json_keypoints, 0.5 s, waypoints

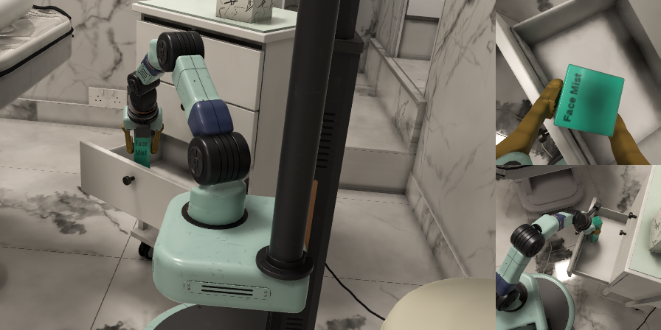R 267 -395 473, 10 -47 -88, -98 -20 0, 39. Camera 15 904 1026, -1 -91 -41, -100 -3 9
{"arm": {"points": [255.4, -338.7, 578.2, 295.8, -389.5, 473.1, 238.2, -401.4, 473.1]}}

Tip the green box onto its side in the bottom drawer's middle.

{"arm": {"points": [224.5, -338.7, 585.0, 264.0, -380.3, 475.9, 209.7, -394.3, 476.0]}}
